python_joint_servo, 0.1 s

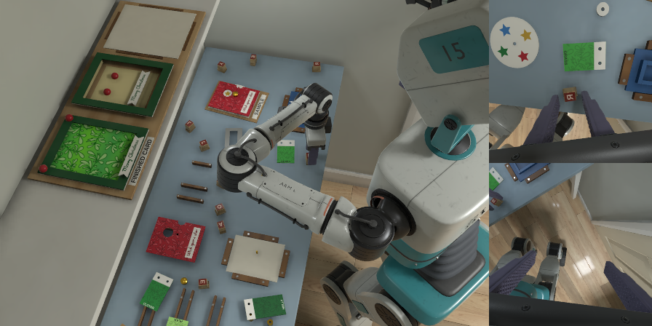R joints -13 130 45 126 -44 85 -124, 294 -229 271, 0 0 -100, 0 -100 0, 128. L joints 93 24 -100 108 90 -81 137, 391 58 41, 0 0 -100, 80 -60 0, 42. Torso joints 313. Base. Camera -146 651 1313, 43 -29 -86, -63 -78 -6
right.servo_j([-0.230, 2.272, 0.785, 2.207, -0.761, 1.490, -2.173])
right.gripper.move(0.128)
left.servo_j([1.620, 0.420, -1.746, 1.889, 1.569, -1.412, 2.389])
left.gripper.move(0.042)
torso.move(0.313)
base.move(0.000, 0.000, 0.000)

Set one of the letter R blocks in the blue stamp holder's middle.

left.servo_j([1.599, 0.419, -1.759, 1.886, 1.544, -1.396, 2.391])
